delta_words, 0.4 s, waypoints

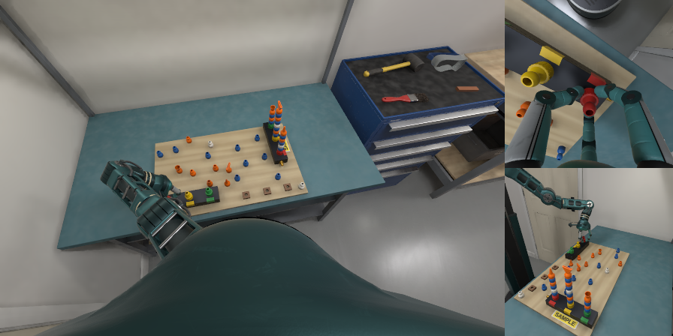R -327 775 319, 0 100 0, -97 0 -23, 21, tips 0 -17 152, 16 9 151, -17 10 152. Base. Camera 839, 0 86 51, 100 0 0

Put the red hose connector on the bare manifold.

R left 1 down 1 ccw 1 open 1t500499500i501500500m499500500
